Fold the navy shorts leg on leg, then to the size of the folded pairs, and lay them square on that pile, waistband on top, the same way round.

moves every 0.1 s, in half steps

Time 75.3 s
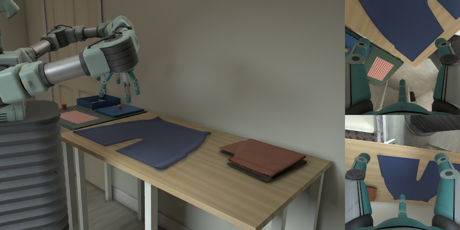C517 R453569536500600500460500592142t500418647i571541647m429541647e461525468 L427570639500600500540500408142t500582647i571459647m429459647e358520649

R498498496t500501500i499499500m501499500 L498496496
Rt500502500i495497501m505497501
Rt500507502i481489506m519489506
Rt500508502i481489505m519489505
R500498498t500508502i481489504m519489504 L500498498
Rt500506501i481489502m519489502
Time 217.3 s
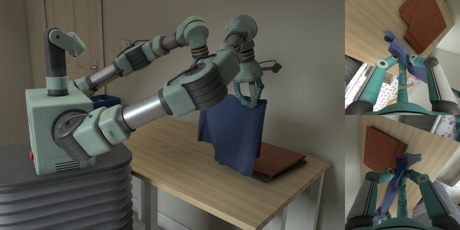C517 R564566492525595517421531446003t500482646i505501646m495502645e516539427 L534566526527595514585469542002t500516647i505498647m495497646e466535558

hold
hold
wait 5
R503500508 L503502508
R512504515502500498500 L510504515502500498500
R518508522502500496500 L516508522502500496500
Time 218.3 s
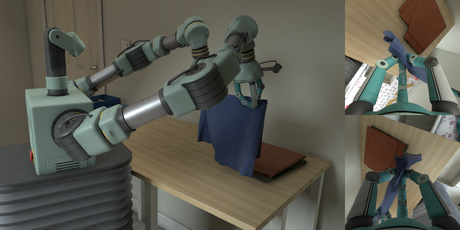C517 R565566493525595518422531446003t500482647i505501646m495502645e517539428 L535567527528595514585469542002t500516647i505498647m495497646e466535558

R523510524504500496500 L521510526501500494500
R523512526504500496500 L523512528501498494500
R525512526503500494500 L525512528501498494500
R527516527503498494500 L525514530503498494500
R527516529503498494500 L527518529503500494500
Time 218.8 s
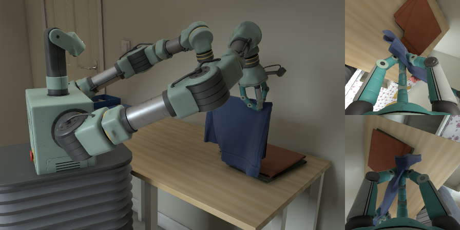C517 R571570499529594520423535447003t500482647i505501646m495502645e519542433 L541570532531594516584465542002t500516647i505498647m495497646e467538560

R529520531505500493500 L527522531503500494500
R529524531505500491500 L529524531503500492500
R529528531507500491500 L527528531505500489500
R529532531507500489500 L529530531505502489500
R529534531507500489500 L529534531505502489500
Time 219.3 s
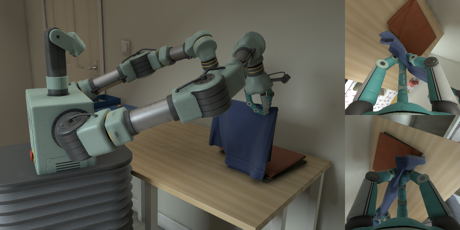C517 R578576506534591524425541448003t500482647i505501646m495502645e522548437 L549576539537591519582459541002t500516647i505498647m495497646e469544563

R531538531507500489500 L529538531505502487500
R531542531507500489500 L529542531505502487500
R531544531507500489500 L529546531505502487500
R529546531507500489500 L529548531507502487500
R529546529509500489500 L529548531507502487500
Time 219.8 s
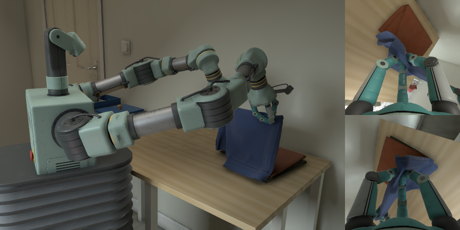C517 R586586513541587528429549450003t500482647i505501646m495501645e525556440 L557586546545587521578450538002t500516647i505498647m495497646e471552568

R529548529509500487500 L530546533507502487500
R529546531509500487500 L530546533505502487500
R531546531507500489500 L529546531505502487500
R531542531507500489500 L529542531505502487500e507536507
R529540529507500489500 L529540531505502487500e505530506
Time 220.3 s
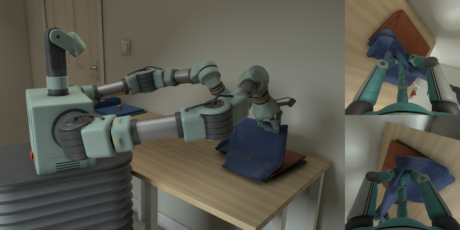C517 R594597520547582533433558453003t500482647i505501646m495501645e527565444 L564597553553581524574442534002t500516647i505498646m495497646e472561572

R529538529507502489500 L529538531505504487500e505526506
R527536527507502489500 L527536529505504487500
R527534527507502489500 L525536530505504489500
R525534528507500489500 L525534528505504489500
R525534526507500489500 L525534526505504489500
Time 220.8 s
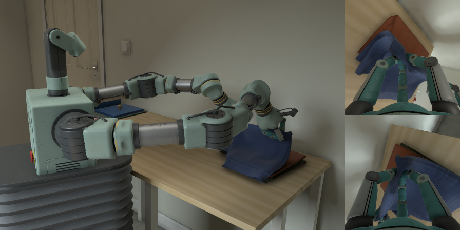C517 R601606526554576537438565457003t500482647i505501646m495501645e528573449 L572606560560576526570435530002t500516647i505498646m495497646e472568574

R525530524507500491500 L523530526503504490500
R523528524507502491500 L521528524503504490500e504522500
R520524522505502491500 L519524524503502490500
R518524520505502491500 L518522522503502492500
R516522518505500491500 L516522518503502492500
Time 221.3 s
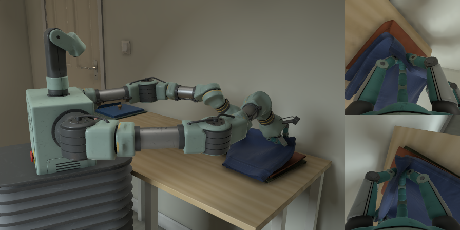C517 R607612531559571540441571461003t500482647i505501646m495501645e528579454 L578613565566571526565429527002t500516647i504498646m495497646e473573575

R516520516 L514520517503502494500
R514516515503500494500 L512518515503502494500
R512514515503502494500 L510514515503502494500
R505508510 L505508510
hold
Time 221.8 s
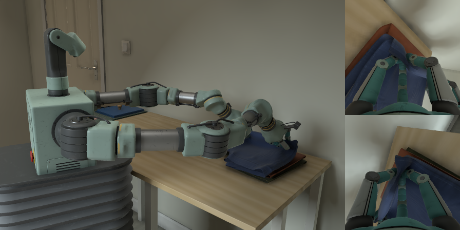C517 R611617535562567541444574463003t500482647i505501646m495501645e527583458 L581617568569567527563426524002t500516647i504498646m495498646e473577575

hold
L496496500
hold
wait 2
R498498504 L498498502500502498500
R503500506 L501500506
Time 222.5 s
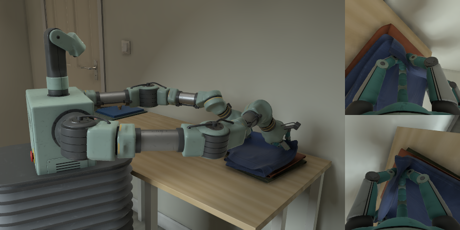C517 R611617535562567541445575463003t500482647i505501646m495501645e527584458 L582617568569567527563426524002t500516647i504498646m495498646e473577575

R505502510502500498500 L505502510500502496500
R507504511 L507504511500502496500
R509506511504500496500 L507504513501502494500
R509504513 L507504513
R509504513503502494500 L508506515501502494500
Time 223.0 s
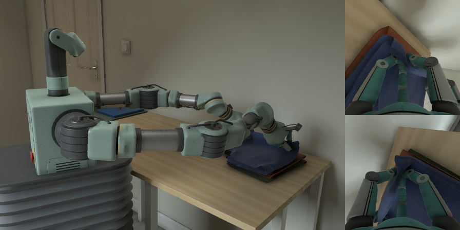C517 R614619537563565542446576464003t500482647i505501646m495501645e526585462 L584619571572565526561424522002t500516647i504498646m495498646e473579574

R510504515 L510506515501502494500
R509506513501502494500 L509506513501502494500
R507504513502500496500 L507502513502502496500
R507504509502500496500 L505502510502502496500
R503502508 L503502510502502496500
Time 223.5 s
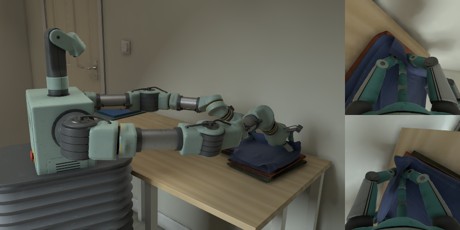C517 R617620540565563543448578465003t500481647i505501646m495501645e525586468 L587620574574562525559422521002t500516647i504498646m495498646e474582573

R500500504502500498500
hold
L496496500
hold
hold
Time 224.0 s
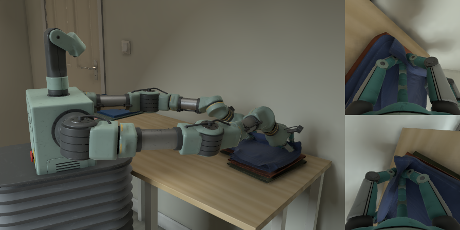C517 R618621541566562543448579466003t500481647i505501646m495501645e525586470 L588621574575561525558421520002t500516647i504498646m495498646e474583573

hold
hold
R494496499
R494496497 L494496499
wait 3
R494496499
hold
Lt500497497
Lt500512501
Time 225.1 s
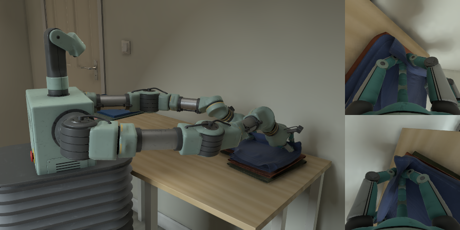C517 R618621541566562543448579466003t500481647i505501646m495501645e525587469 L588621574575561525558421520002t500518647i504499646m495498646e474583573

Lt500521504
Lt500522503
Rm526487479 Lt500522501
Lt500519500
Lt500517498
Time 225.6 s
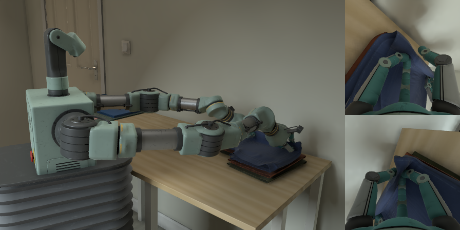C517 R618621541566562543448579466003t500481647i505501646m495501645e525587469 L588621574575561525558421520032t500550650i505510643m495510642e474583573

Lt500516497
Lt500513496
hold
Lt500504499
hold
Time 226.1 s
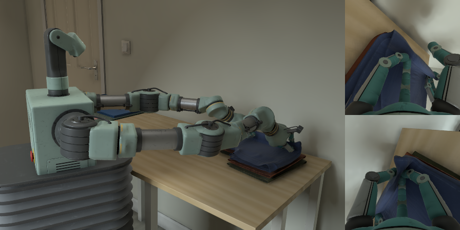C517 R618621541566562543448579466003t500481647i505501646m495501645e525587469 L588621574575561525558421520044t500569647i505510643m495510642e474583573

hold
Rt500521489
Rt500488500
Rt500479504
Rt500479504
Rt500478502
Rt500480499
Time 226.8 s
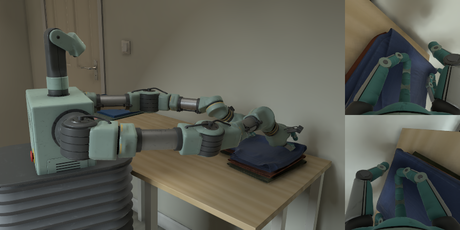C517 R618621541566562543449579466028t500454651i505491643m496492642e525587469 L588621574575561525558421520044t500569647i505510643m495510642e474583573

Rt500482498
Rt500483497
Rt500487497
hold
hold
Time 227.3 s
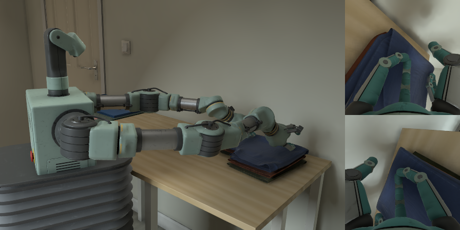C517 R618621541566562543449579466043t500432647i506491643m496492642e525587469 L588621574575561525558421520044t500569647i505510643m495510642e474583573

hold
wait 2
R489486495498500502500t500528500i500509498m497509500 L492486497498500502500t500472500i500491497m500491498
R487476491498500504500t500519500i536527504m462530505 L487476493498500504500t500480500i534471504m464473505
R482464486496500504500t500506499i543534504m452532505 L481466490499498506500t500494499i545468504m456465505
R482462482496500504500t500484499i546532504m457530505 L477462490499498506500t500516499i545468505m455468505
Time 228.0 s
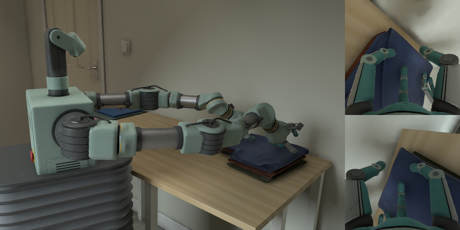C517 R616617539564564542447577465073t500447647i536516648m462517648e525585467 L586617573573563525560423521070t500553647i535485648m465484648e474580573

R478456480495498507500t500477500i537526499m464524499 L475458489497498508500t500521500i538474500m462473499
R478456478495498509500t500476501i528519499m473520499 L472456485497498508500t500527499i528479499m471480498
R473452475495498509500t500485501i519513498m480513498 L468452481495498511500t500519500i520486498m480487498
R471450471495498509500t500492500 L464450480495498511500t500510500
R468448465493498509500t500494499m498502499 L459448476495496513500t500502500
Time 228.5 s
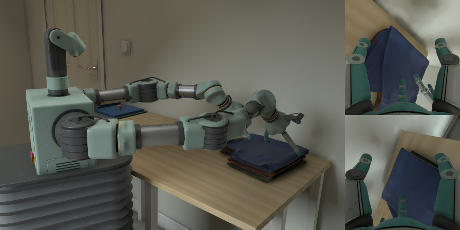C517 R612608534560569541443572461142t500421648i571540647m429541647e527578460 L580608569568569524565428524142t500582647i571459647m429459647e472572576

R464448463491498511500t500496499 L457448472495496513500
R461448458491498513500t500498499 L453448471495494515500i499500500
R459446454491498513500t500501500 L449448471493494515500
R457448452491498513500 L444448468493494515500
R455448450491498513500 L440448466493494513500
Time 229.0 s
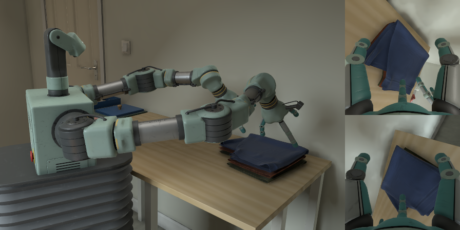C517 R603597524553577537437564456142t500418647i571541646m429541647e527569451 L570597562559577524571436530142t500582647i571459647m428459647e470561576

R454450446491498513500 L438450462493496513500
R452450445491498513500 L436452462493496515500
R452454443491498511500 L436454462493496515500
R452456445491498511500 L436456462495494513500
R452460445491498511500 L438460464495494513500
